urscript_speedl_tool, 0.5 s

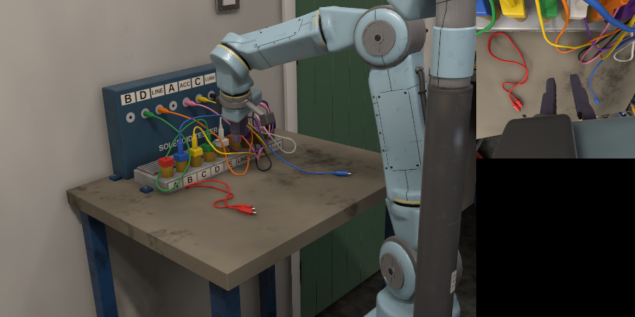R -23 389 1205, -3 96 29, 54 -23 81, 21. Camera 504, -2 34 94, 100 5 0

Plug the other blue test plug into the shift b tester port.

speedl(in_tool([-0.190, 0.172, 0.074, 0.14, -1.37, -0.69]), a=5)
rq_move(180)
